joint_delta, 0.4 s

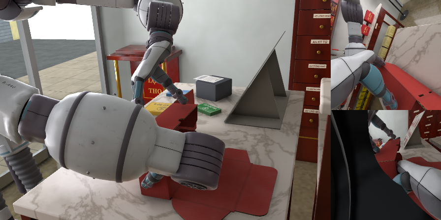R joints 77 21 -79 38 123 -100 -61, 689 -150 47, -68 1 -73, 2 100 0, 3, tips 21 51 151, 29 75 153, 6 75 152. L joints 91 39 -90 102 92 -47 -63, 675 -10 175, 46 -9 -88, 36 93 10, 119, tips 21 14 152, 30 -130 153, 5 -134 154. Torso joints 550. Base. Camera 1013 -736 482, -39 85 -36, 92 40 -6

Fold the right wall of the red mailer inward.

R504490502491496500503497t502524489i500489496m501486493 L515478473489461471531500t500500500i500500500m510500502 T498 B500500499
